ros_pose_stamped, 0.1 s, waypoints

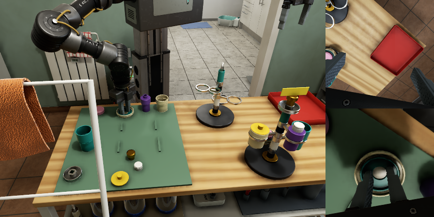R 283 -341 27, 0 0 -100, -33 94 0, 23. L 562 264 393, 0 0 -100, 0 100 0, 110. Base. Camera 1112 -619 647, -71 40 -58, 50 87 0
right_pose: {position: {x: 0.2832, y: -0.3414, z: 0.0270}, orientation: {x: 0.169, y: -0.986, z: -0.001, w: 0.002}}
right_gripper: {position: 0.0233}
left_pose: {position: {x: 0.5625, y: 0.2639, z: 0.3932}, orientation: {x: 0.000, y: -1.000, z: 0.000, w: 0.000}}
left_gripper: {position: 0.1100}
base: {forward: 0.0000, left: 0.0000, turn_left: 0.000}

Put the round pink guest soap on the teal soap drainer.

right_pose: {position: {x: 0.2808, y: -0.3457, z: 0.0420}, orientation: {x: 0.168, y: -0.986, z: -0.001, w: 0.001}}
left_pose: {position: {x: 0.5624, y: 0.2644, z: 0.3932}, orientation: {x: 0.001, y: -1.000, z: 0.000, w: 0.000}}
